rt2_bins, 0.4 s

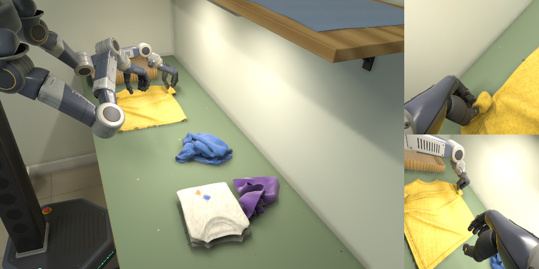R 450 56 961, 0 0 -100, 84 54 0, 30, tips 15 24 124, 21 69 125, 4 69 125, -13 70 122, -27 72 109. L 661 337 815, 7 -1 -100, -98 17 -7, 0, tips 15 -30 124, 20 -46 124, 3 -45 124, -12 -47 122, -28 -49 109. Base. Camera 353 -1200 1563, 25 79 -56, 96 -29 1

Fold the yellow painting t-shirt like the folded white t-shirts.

0 139 117 131 128 127 121 175 128 128 128 128 128 128 128 128 128 128 128 128 128 128 128 128 128 128 128 128 128 255 128 128 128 128 128 128 128 128 128 128 128 128 128 128 128 128 128 128
